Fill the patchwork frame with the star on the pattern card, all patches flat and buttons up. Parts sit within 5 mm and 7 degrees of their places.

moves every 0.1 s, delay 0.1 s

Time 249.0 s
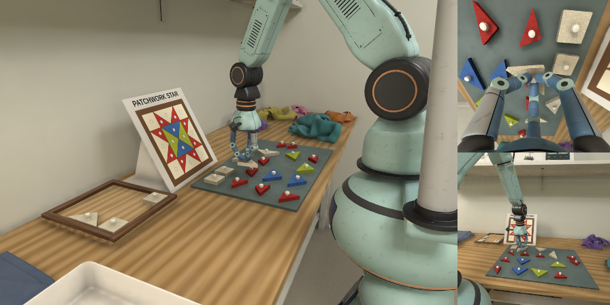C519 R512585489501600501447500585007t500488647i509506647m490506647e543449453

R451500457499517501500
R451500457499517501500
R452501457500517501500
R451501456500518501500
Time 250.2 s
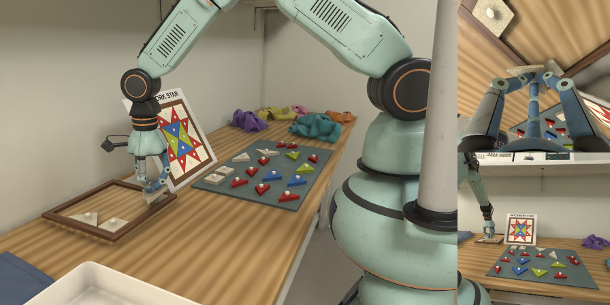C519 R449586434501600501520499598007t500488647i510505647m490506646e514466425

R490511490500504501500t500505498i494495496m505497497
Rt500504498i495496497m504498498
R499501500
hold
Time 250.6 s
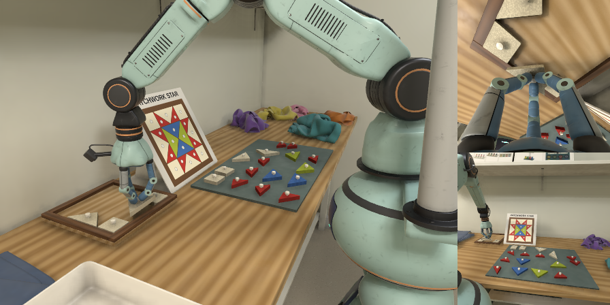C519 R444590429500600501527499596007t500488647i510505647m490506646e510471422

hold
R499502500500501500500
R498504499
R499507499
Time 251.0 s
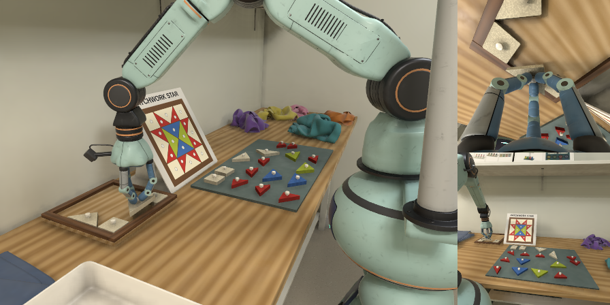C519 R443590430500600501528499596008t500488647i510505647m490506646e510471422

R500509500
R500509500
R500507500
R501505499
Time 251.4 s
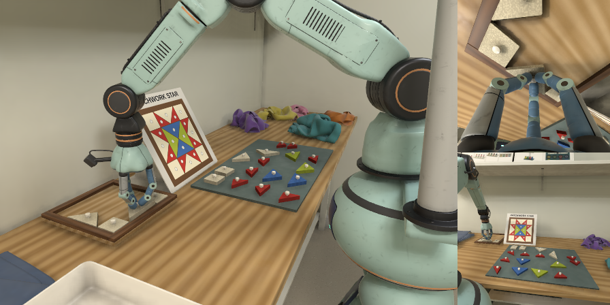C519 R443593429500600501528499596008t500488647i510505647m490506646e508473422

R501504499
R501503500
R501503500
hold
